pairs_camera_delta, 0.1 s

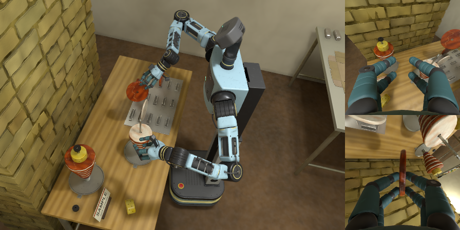R -162 -170 1598, -71 65 27, 21 57 -80, 6, tips 18 -11 130, 19 12 130, -19 10 131, -19 -12 130. L -143 138 1265, -77 -14 62, 56 -62 56, 26, tips 19 21 131, 19 -21 131, -19 -21 131, -19 21 131. Base. Camera 1531, 10 -61 -78

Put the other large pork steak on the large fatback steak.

R: position x=+10 y=+26 z=-57 rotation rx=-21.0 ry=+2.3 rz=+9.5 grip=-6 thumb thumb_x=+0 thumb_y=+13 thumb_z=-6 index index_x=+0 index_y=-22 index_z=-11 middle middle_x=+0 middle_y=-23 middle_z=-13 ring ring_x=+0 ring_y=+21 ring_z=-10 | L: position x=+0 y=+0 z=+0 grip=-1 thumb thumb_x=+0 thumb_y=+0 thumb_z=+0 index index_x=+0 index_y=+0 index_z=-1 middle middle_x=+0 middle_y=+0 middle_z=+0 ring ring_x=+0 ring_y=+0 ring_z=+0 | base forward=+0 left=+0 turn_left=+0.0
